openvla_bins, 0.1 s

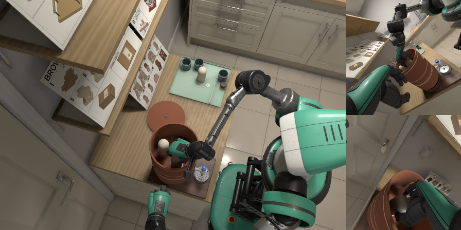R 16 185 1287, 0 44 90, -88 -42 21, 28, tips 15 17 124, 15 76 125, 6 45 63, -10 41 56, -22 41 51. L -41 320 1143, -11 15 98, -24 95 -17, 24, tips 15 -27 124, 23 -67 125, 6 -66 125, -10 -40 66, -22 -40 59. Base. Camera 1556, 0 -43 -90

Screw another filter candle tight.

129 127 128 128 130 128 39 127 121 129 127 134 129 128 127 129 129 127 129 128 128 129 128 128 128 128 128 128 63 128 128 128 128 128 128 128 128 128 128 128 128 128 128 128 128 128 128
